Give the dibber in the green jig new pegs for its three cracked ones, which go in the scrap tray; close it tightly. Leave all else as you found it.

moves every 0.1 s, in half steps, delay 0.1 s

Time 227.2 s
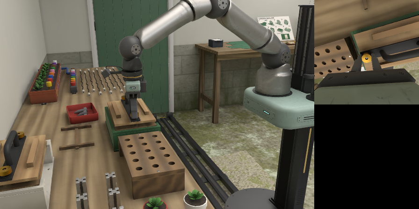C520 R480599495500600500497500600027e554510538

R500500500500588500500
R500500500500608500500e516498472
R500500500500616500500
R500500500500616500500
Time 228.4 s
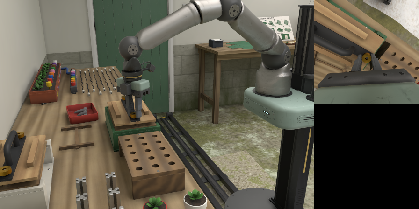C520 R480599495500600500562500421027e562512522

R498500501500618500500
R500500500502618499500
R501500502502616499500e512516470
R500500503501616502500
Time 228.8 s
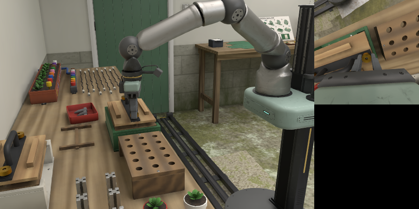C520 R480599495500600500488500401027e564514518

R500500503501616502500
R500500503502618499500
R498500501502618499500
R498500501500616500500
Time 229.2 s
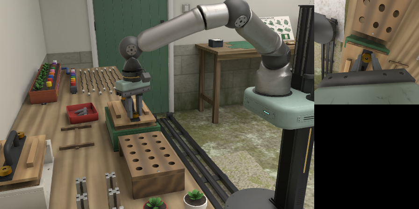C520 R480599495500600500415500447027e566517512

R498500501501616502500e511520476
R500500503503614500500
R500500503502600499500
R500500503500576500500
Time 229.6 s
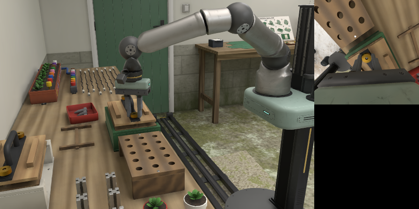C520 R480599495500600500409500541027e568521507

R500500503500544500500
hold
hold
hold
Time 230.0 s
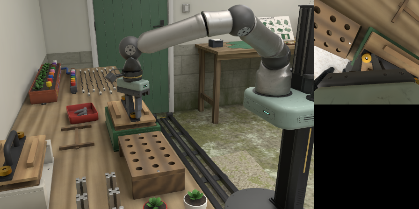C520 R480599495500600500424500565027e568522506

R500500503500498500512
hold
R500500500
hold
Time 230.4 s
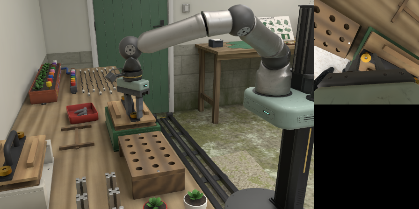C520 R480599496500600500424500564039e568522507

R502500499500484500500
R500500500500456500500
R500500500500428500500
R500500500500406500500e496490508
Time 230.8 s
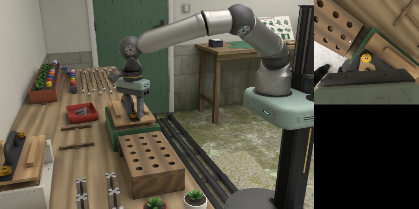C520 R480599495500600500411500545039e568520508

R500500500500396500500
R500502500500392500500
R500500500500392500500
R500500500500392500500
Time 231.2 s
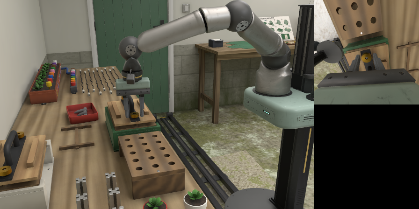C520 R480599496500600500405500467039e566517512

R500500500500392500500
R500500500500390500500
R500498500500390500500e494490518
R500498500500392500500
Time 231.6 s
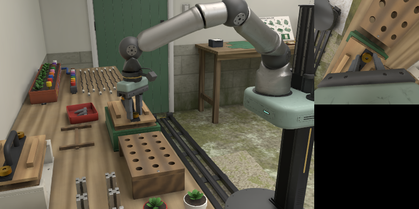C520 R480599495500600500461500408039e564514516

R500500500500392500500
R500500500500392500500
R500500500500392500500
R500500500500390500500
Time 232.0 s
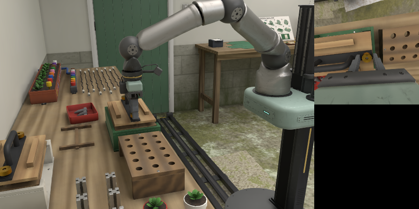C520 R480599495500600500532500405039e563512520

R500500500500390500500e491494518
R500500500500392500500
R500500500500392500500
R500500503500392500500
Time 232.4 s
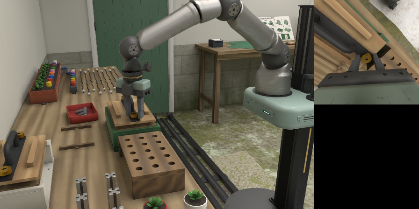C520 R480599495500600500596500470039e560510526

R500500500500392500500
R500500497500392500500
R500500500500400500500
R500500500500416500500e494498512
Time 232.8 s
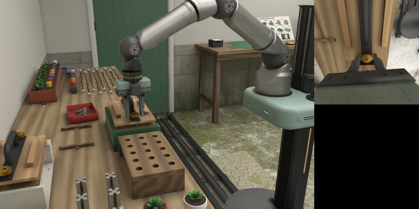C520 R480599495500600500586500550039e557510532

R500500500500444500500
R502500499500476500500
R500500500500494500482
hold
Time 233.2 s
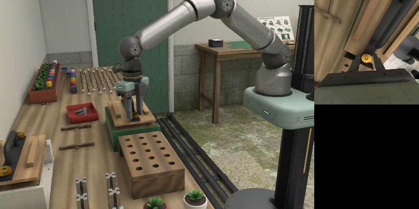C520 R480599495500600500564500577039e557509533

hold
hold
R500500500500516500493
R500500500500544500504
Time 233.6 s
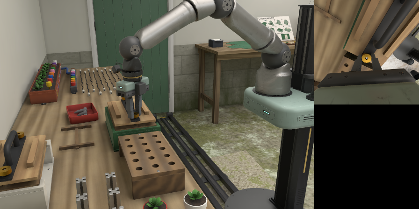C520 R480599495500600500568500574027e557509532

R500500500500570500500
R500500500500592500500
R500500500500602500500
R500500500500604500500
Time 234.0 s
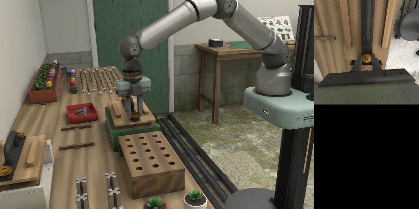C520 R480599495500600500599500517027e559510529

R500500500500606500500
R498500501500606500500e513508471
R498500501500606500500
R500500500500606500500
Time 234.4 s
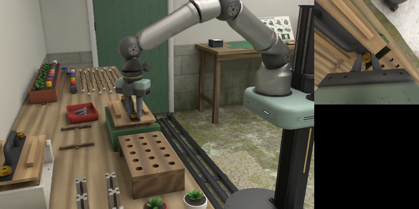C520 R480599495500600500586500449027e561511525

R500500500502606499500
R500500500502604499500
R498500501500606500500
R498500501500606500500
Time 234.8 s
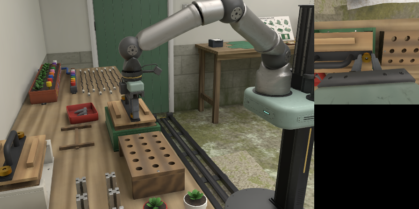C520 R480599495500600500522500402027e563513520

R500500500500606500500e513514474
R500500500500606500500
R500500500502606499500
R498500501502606499500
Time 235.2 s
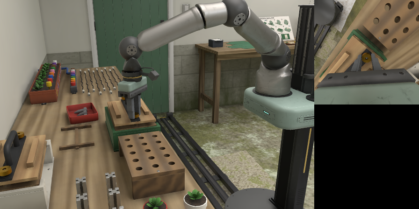C520 R480599495500600500436500423027e565516514

R498500501501606502500
R501500502501606502500
R501500502500596500500
R501500502500582500500e506516479
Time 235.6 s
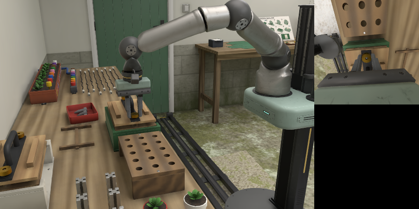C520 R480599495500600500402500482027e567518511

R501500502502558499500
R500500500502526499500
R500500500500508500500
hold
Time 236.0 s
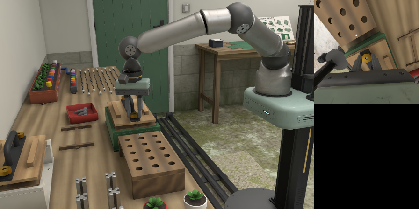C520 R480599495500600500401500515028e567520508

hold
R500500500500502500514
hold
hold
hold
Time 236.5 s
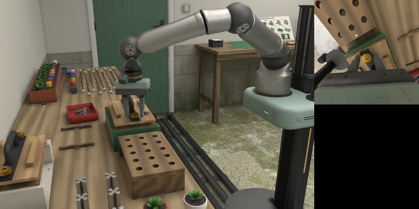C520 R480599495500600500401500516042e567520508

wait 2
R500486500
R500466500
R500446500500490500500
R500432500500476500538
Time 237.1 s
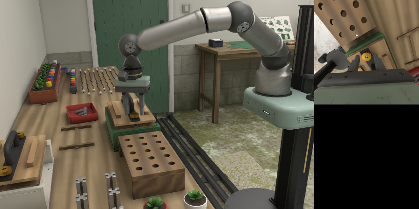C520 R480596495500600500401500515042e568519509

R500422500500452500500
R500420500500430500500
R498432501500424500500
R500452500500428500500
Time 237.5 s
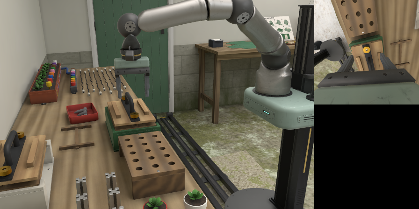C520 R480579495500600500402500480080e569512514

R500472500500446500500
R500486500500466500500
R500498500500484500500
R500500500500496500500
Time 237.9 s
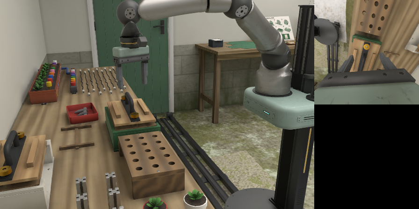C520 R480572495500600500419500441080e568509518

hold
hold
hold
hold
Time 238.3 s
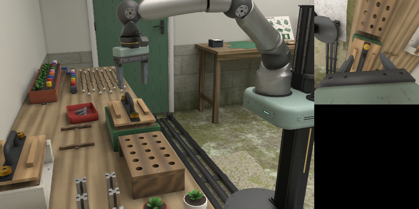C520 R480572495500600500420500440080e568509518

hold
hold
hold
hold
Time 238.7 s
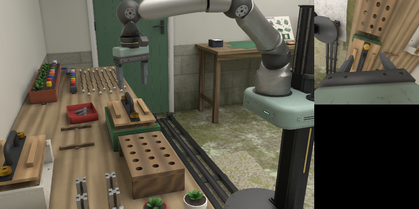C520 R480572495500600500420500440080e568509518

done
